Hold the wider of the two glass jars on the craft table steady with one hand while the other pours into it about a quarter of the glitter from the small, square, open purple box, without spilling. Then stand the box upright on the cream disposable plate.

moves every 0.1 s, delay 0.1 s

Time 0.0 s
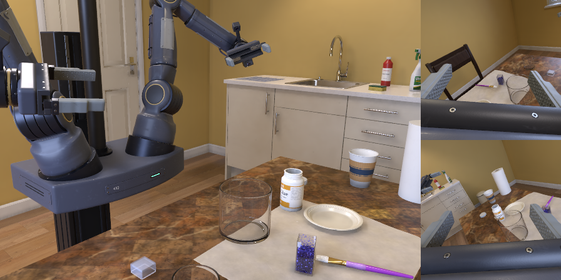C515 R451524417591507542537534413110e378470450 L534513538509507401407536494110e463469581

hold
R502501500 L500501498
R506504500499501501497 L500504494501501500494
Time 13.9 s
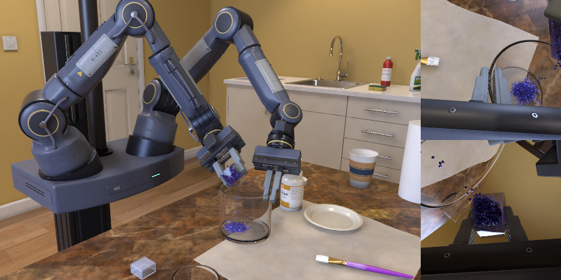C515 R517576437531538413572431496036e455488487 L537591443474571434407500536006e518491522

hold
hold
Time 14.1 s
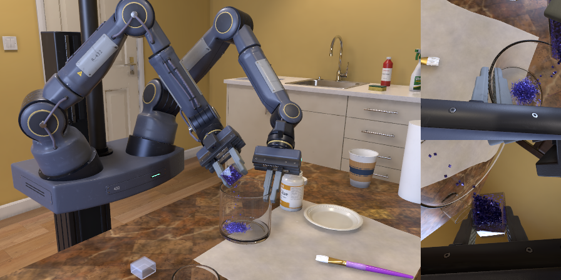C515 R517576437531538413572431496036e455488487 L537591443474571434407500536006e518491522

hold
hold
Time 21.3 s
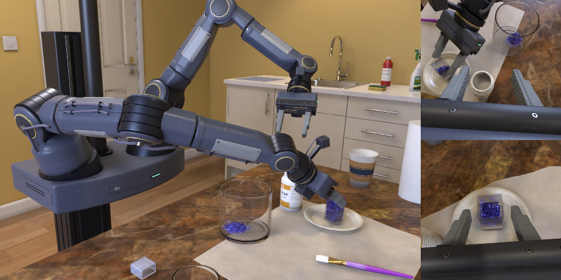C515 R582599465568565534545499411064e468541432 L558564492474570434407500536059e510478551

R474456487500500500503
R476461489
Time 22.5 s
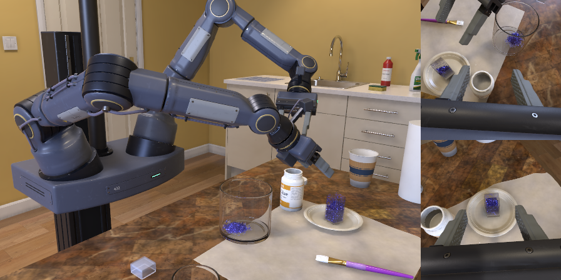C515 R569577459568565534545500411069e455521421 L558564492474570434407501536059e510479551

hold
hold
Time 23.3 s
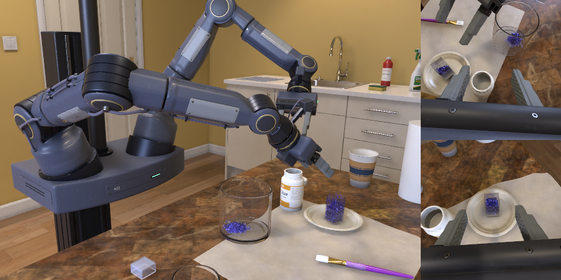C515 R569577459568565534545500411069e455521421 L558564492474570434407501536059e510479551

hold
hold
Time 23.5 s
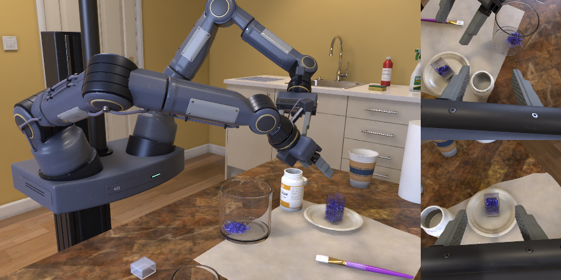C515 R569577459568565534545500411069e455521421 L558564492474570434407501536059e510479551

hold
hold
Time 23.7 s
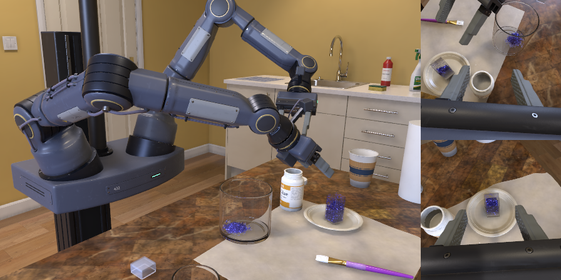C515 R569577459568565534545500411069e455521421 L558564492474570434407501536059e510479551

hold
hold
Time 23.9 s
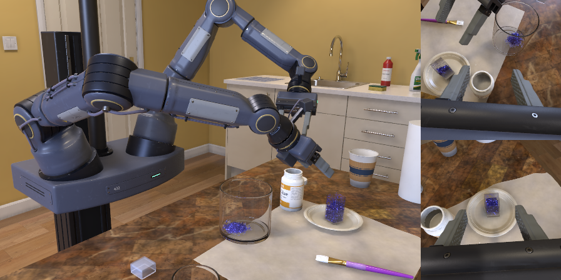C515 R569577459568565534545500411069e455521421 L558564492474570434407501536059e510479551

hold
hold
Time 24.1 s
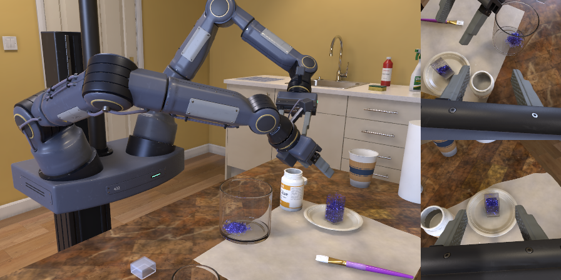C515 R569577459568565534545500411069e455521421 L558564492474570434407501536059e510479551

hold
hold
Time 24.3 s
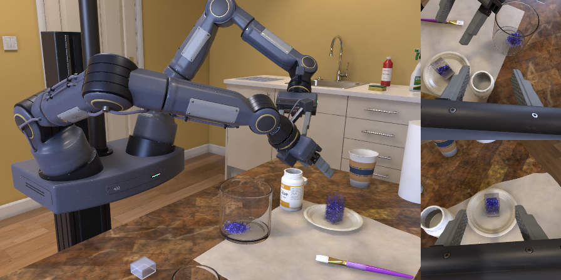C515 R569577459568565534545500411069e455521421 L558564492474570434407501536059e510479551

hold
hold
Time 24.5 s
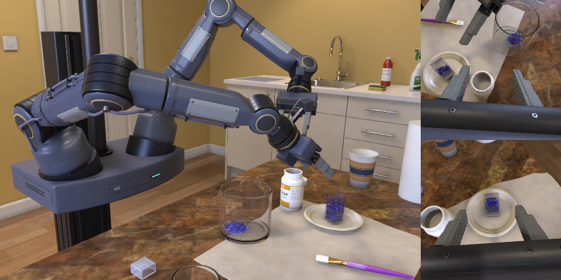C515 R569577459568565534545500411069e455521421 L558564492474570434407501536059e510479551

hold
hold
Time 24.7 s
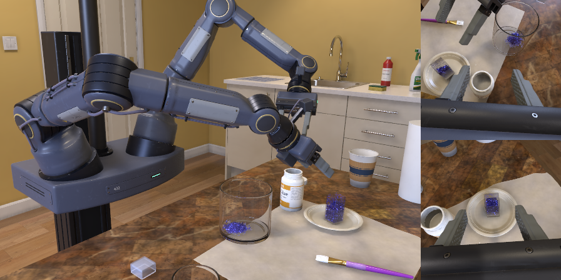C515 R569577459568565534545500411069e455521421 L558564492474570434407501536059e510479551

hold
hold
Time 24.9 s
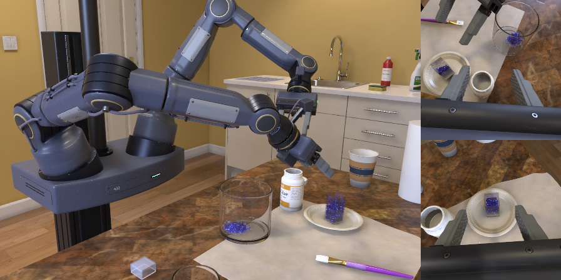C515 R569577459568565534545500411069e455521421 L558564492474570434407501536059e510479551

hold
hold
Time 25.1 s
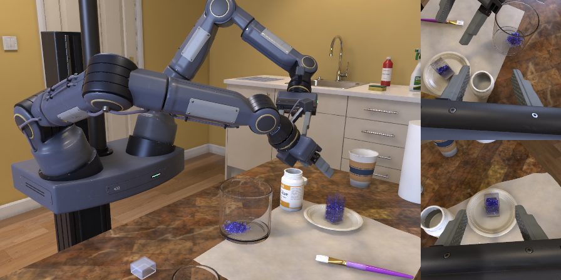C515 R569577459568565534545500411069e455521421 L558564492474570434407501536059e510479551

hold
hold
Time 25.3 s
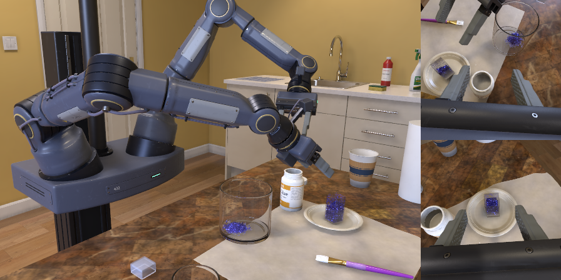C515 R569577459568565534545500411069e455521421 L558564492474570434407501536059e510479551

hold
hold
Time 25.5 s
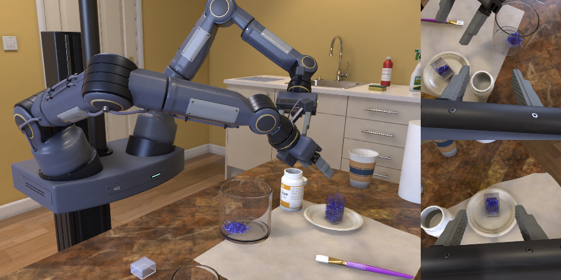C515 R569577459568565534545500411069e455521421 L558564492474570434407501536059e510479551

hold
hold
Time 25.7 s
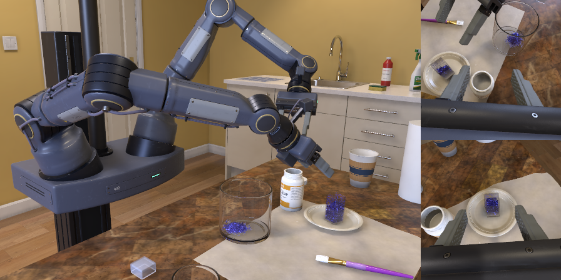C515 R569577459568565534545500411069e455521421 L558564492474570434407501536059e510479551

hold
hold
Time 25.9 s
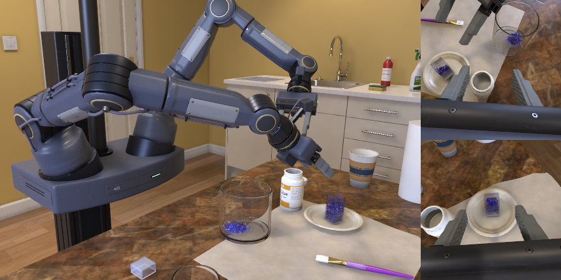C515 R569577459568565534545500411069e455521421 L558564492474570434407501536059e510479551

hold
hold
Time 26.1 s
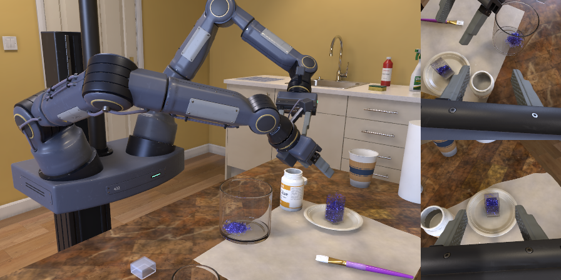C515 R569577459568565534545500411069e455521421 L558564492474570434407501536059e510479551

hold
hold
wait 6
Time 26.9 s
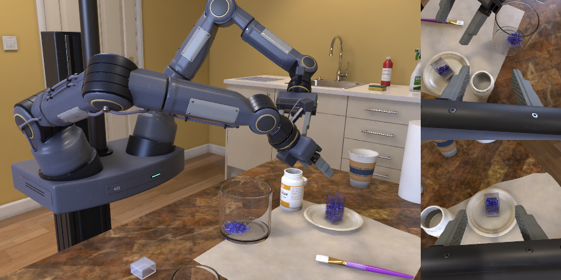C515 R569577459568565534545500411069e455521421 L558564492474570434407501536059e510479551

hold
hold
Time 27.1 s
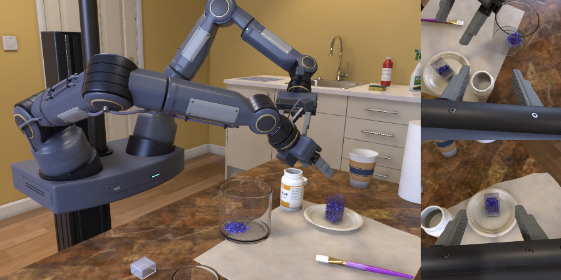C515 R569577459568565534545500411069e455521421 L558564492474570434407501536059e510479551

hold
hold
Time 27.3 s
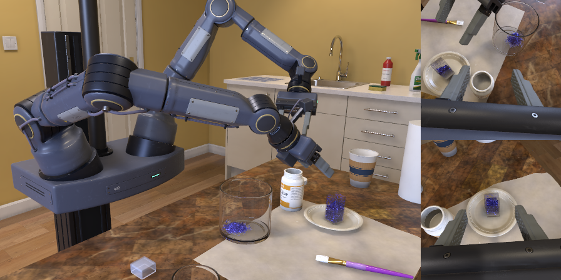C515 R569577459568565534545500411069e455521421 L558564492474570434407501536059e510479551

hold
hold
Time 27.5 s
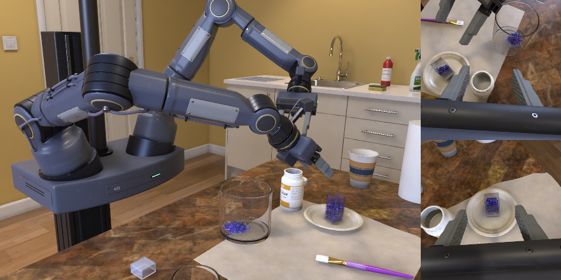C515 R569577459568565534545500411069e455521421 L558564492474570434407501536059e510479551

done
